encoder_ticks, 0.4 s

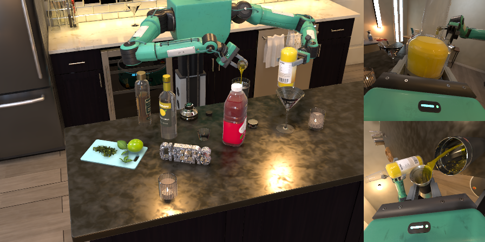R joints 85 33 -80 107 103 -47 -109, 553 59 235, 4 80 -60, -2 -60 -80, 29. L joints 33 75 -40 109 -13 37 -93, 575 286 226, 42 -91 -1, -91 -42 -2, 81. Torso joints 843. Base. Camera 2229 -715 1042, -82 23 -52, 28 96 -2
3018,2429,1138,3270,3217,1515,805,29,2428,2898,1588,3289,1901,2468,988,81,843,0,0,2048

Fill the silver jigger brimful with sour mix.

2873,2453,1226,3269,3324,1660,824,0,2433,2902,1583,3292,1906,2464,989,71,843,0,0,2048
